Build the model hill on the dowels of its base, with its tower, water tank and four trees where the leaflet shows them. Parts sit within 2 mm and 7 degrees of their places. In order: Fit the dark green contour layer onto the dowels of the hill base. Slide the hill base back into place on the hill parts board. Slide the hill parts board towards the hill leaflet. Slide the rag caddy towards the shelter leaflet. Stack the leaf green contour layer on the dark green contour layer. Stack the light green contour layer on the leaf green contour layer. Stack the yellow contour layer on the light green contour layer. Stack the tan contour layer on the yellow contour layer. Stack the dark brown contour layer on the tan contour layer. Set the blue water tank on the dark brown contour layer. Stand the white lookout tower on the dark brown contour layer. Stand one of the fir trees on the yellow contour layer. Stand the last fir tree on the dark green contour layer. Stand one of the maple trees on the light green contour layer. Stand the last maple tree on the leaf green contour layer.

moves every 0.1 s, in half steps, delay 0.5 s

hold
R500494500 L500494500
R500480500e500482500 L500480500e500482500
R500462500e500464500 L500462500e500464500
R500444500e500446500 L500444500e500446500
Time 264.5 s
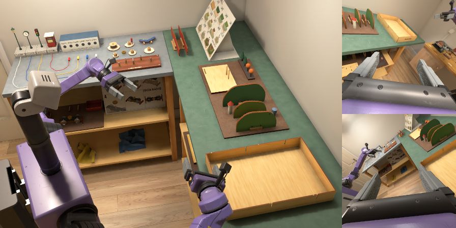C542 R509721433486531594592540500094e466724317 L436745560578533446451478416094e327748543

R498434499e500438500 L498434499e500438500
R498434499e500436500 L498434499e500436500
R500444500e498438499 L500444500e498438499
R500462500 L500462500e500454500
hold
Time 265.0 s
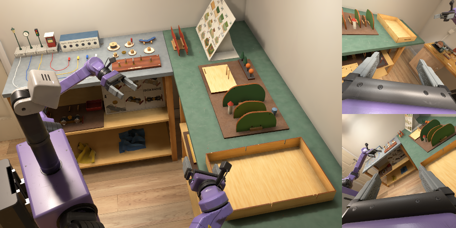C542 R509718433486531594591540500094e466720317 L436741560578533446451478416094e327744544

hold
hold
hold
hold
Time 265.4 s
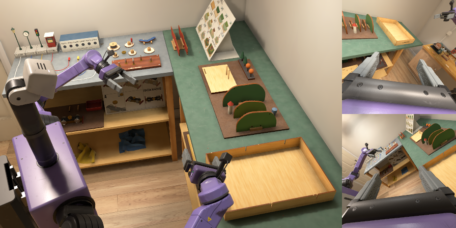C542 R509709433486531594592540500094e466711317 L436732560578533446451478416094e327735543

B500500504
B500500513
B500500526
B500500538
R498500504 L496500503 B500500549
